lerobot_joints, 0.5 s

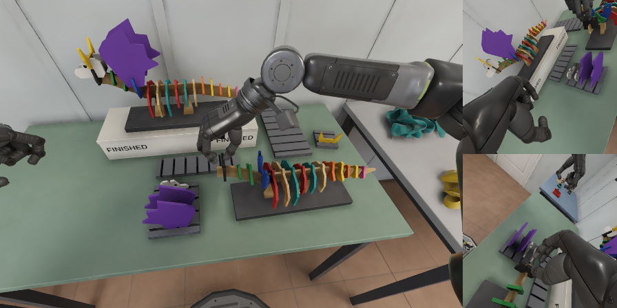R joints 98 40 -92 108 113 -54 -28, 395 -29 1034, 0 5 -100, -1 100 5, 12, tips 16 34 124, 23 60 125, 7 60 125, -10 40 60, -21 40 55. L joints 42 93 -23 125 102 -66 0, 355 329 1086, 0 0 -100, -82 57 0, 22, tips 17 -21 106, 17 -72 108, 6 -44 74, -10 -40 66, -21 -39 59. Torso joints 310. Base. Head -8 47. Camera 83 -9 1399, 65 -9 -75, -14 -99 0
{"right_j1.pos": 97.7, "right_j2.pos": 39.9, "right_j3.pos": -91.6, "right_j4.pos": 108.3, "right_j5.pos": 112.6, "right_j6.pos": -54.2, "right_j7.pos": -28.0, "right_grip.pos": 12, "right_thumb_x.pos": 15.5, "right_thumb_y.pos": 33.8, "right_thumb_z.pos": 124.3, "right_index_x.pos": 23.4, "right_index_y.pos": 60.5, "right_index_z.pos": 125.3, "right_middle_x.pos": 7.0, "right_middle_y.pos": 60.2, "right_middle_z.pos": 124.7, "right_ring_x.pos": -10.0, "right_ring_y.pos": 40.1, "right_ring_z.pos": 60.4, "right_little_x.pos": -21.5, "right_little_y.pos": 40.0, "right_little_z.pos": 54.5, "left_j1.pos": 42.3, "left_j2.pos": 93.5, "left_j3.pos": -23.4, "left_j4.pos": 125.2, "left_j5.pos": 102.4, "left_j6.pos": -65.5, "left_j7.pos": 0.0, "left_grip.pos": 23, "left_thumb_x.pos": 16.6, "left_thumb_y.pos": -21.1, "left_thumb_z.pos": 106.3, "left_index_x.pos": 16.6, "left_index_y.pos": -72.1, "left_index_z.pos": 107.6, "left_middle_x.pos": 6.2, "left_middle_y.pos": -43.5, "left_middle_z.pos": 74.1, "left_ring_x.pos": -9.6, "left_ring_y.pos": -40.1, "left_ring_z.pos": 65.7, "left_little_x.pos": -21.2, "left_little_y.pos": -39.1, "left_little_z.pos": 59.5, "t1.pos": 310.3, "forward.pos": 0.0, "left.pos": 0.0, "turn_left.pos": 0.0, "pan.pos": -7.9, "tilt.pos": 47.4}

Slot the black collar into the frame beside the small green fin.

{"right_j1.pos": 96.8, "right_j2.pos": 39.1, "right_j3.pos": -92.5, "right_j4.pos": 107.8, "right_j5.pos": 111.7, "right_j6.pos": -53.0, "right_j7.pos": -28.1, "right_grip.pos": 13, "right_thumb_x.pos": 14.6, "right_thumb_y.pos": 32.7, "right_thumb_z.pos": 124.3, "right_index_x.pos": 22.7, "right_index_y.pos": 60.5, "right_index_z.pos": 125.5, "right_middle_x.pos": 6.0, "right_middle_y.pos": 60.2, "right_middle_z.pos": 125.7, "right_ring_x.pos": -9.9, "right_ring_y.pos": 40.0, "right_ring_z.pos": 63.7, "right_little_x.pos": -21.4, "right_little_y.pos": 39.2, "right_little_z.pos": 58.9, "left_j1.pos": 42.3, "left_j2.pos": 93.4, "left_j3.pos": -23.4, "left_j4.pos": 125.2, "left_j5.pos": 102.3, "left_j6.pos": -65.6, "left_j7.pos": 0.1, "left_grip.pos": 23, "left_thumb_x.pos": 16.5, "left_thumb_y.pos": -21.2, "left_thumb_z.pos": 106.2, "left_index_x.pos": 16.7, "left_index_y.pos": -72.2, "left_index_z.pos": 107.6, "left_middle_x.pos": 6.2, "left_middle_y.pos": -43.6, "left_middle_z.pos": 73.6, "left_ring_x.pos": -9.5, "left_ring_y.pos": -39.7, "left_ring_z.pos": 65.1, "left_little_x.pos": -21.4, "left_little_y.pos": -39.5, "left_little_z.pos": 58.7, "t1.pos": 310.9, "forward.pos": 0.1, "left.pos": -0.3, "turn_left.pos": 0.0, "pan.pos": -8.0, "tilt.pos": 47.4}
